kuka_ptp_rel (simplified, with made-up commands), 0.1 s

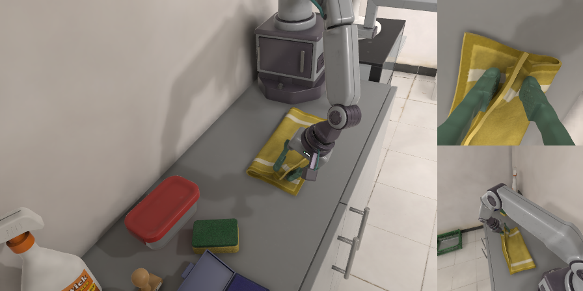R joints -33 73 75 -34 54 56, 419 159 853, 4 -52 -85, 4 -85 52, 24. Camera 959 387 1434, -61 -47 -64, -53 84 -11

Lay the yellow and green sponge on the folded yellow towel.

PTP_REL {A1 -0.55, A2 -0.50, A3 -0.60, A4 0.69, A5 1.07, A6 -0.41}
GRIP(30.4)
